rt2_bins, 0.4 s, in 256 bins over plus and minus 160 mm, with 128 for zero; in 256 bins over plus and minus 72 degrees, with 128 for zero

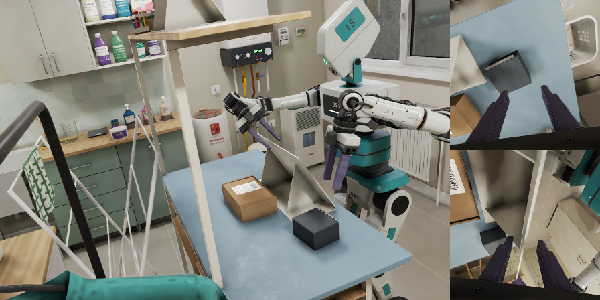R 474 12 260, -37 64 -67, -87 0 49, 44. L 464 403 242, 26 -5 -97, 18 98 0, 60. Base. Camera 1043 1246 773, -26 -90 -36, -93 33 -15

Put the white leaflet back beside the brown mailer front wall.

0 146 79 166 128 128 128 135 128 128 128 128 128 128 135 128 128 128
